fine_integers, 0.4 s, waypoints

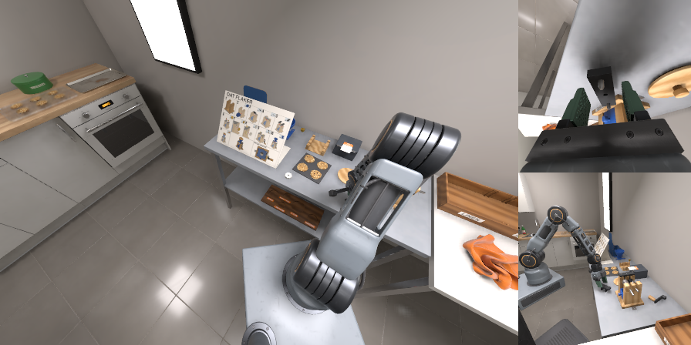R 345 -319 57, 2 -33 -94, 100 8 0, 52. Base. Head -7 52. Camera 14 157 738, 61 -7 -79, -12 -99 0
34508,-31890,5658,19479,21159,-3375,5182,0,0,0,-1199,9068

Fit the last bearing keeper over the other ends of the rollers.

34502,-32137,5020,19476,21143,-3384,1182,-15,0,-1,-1199,9067
